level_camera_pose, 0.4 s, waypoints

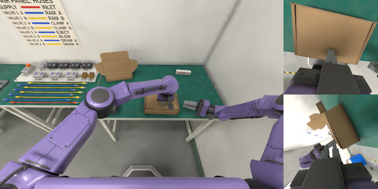R 282 590 386, -90 14 41, 1 95 -31, 14. L 139 608 400, 0 99 11, 100 0 -5, 0. Base. Head 0 52. Camera 698, 0 79 62, 100 0 0
R571647347410514541501595469014 L535652350500599511600500495000 B500500500 E500500

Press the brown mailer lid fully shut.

L535655350500599511600500495000 E500499
